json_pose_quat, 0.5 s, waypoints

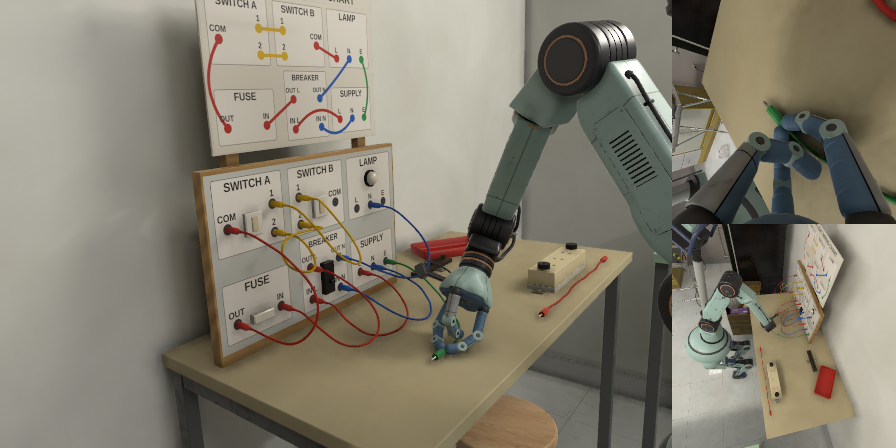R 345 60 10, 0 70 -71, 1 -71 -70, 13, tips 0 28 101, 9 1 142, -6 0 141. Base. Camera -84 804 425, 65 -73 -21, -75 -66 -6
{"arm": {"position": [0.345, 0.060, 0.010], "rotation": [0.381, -0.925, -0.007, -0.002], "gripper": 0.013, "thumb": [0.000, 0.028, 0.101], "index": [0.009, 0.001, 0.142], "middle": [-0.006, 0.000, 0.141]}, "base": [0.000, 0.000, 0.000]}

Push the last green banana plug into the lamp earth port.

{"arm": {"position": [0.348, 0.054, 0.039], "rotation": [0.362, -0.931, 0.011, -0.032], "gripper": 0.010, "thumb": [0.000, 0.029, 0.102], "index": [-0.004, 0.001, 0.136], "middle": [0.007, -0.001, 0.135]}}
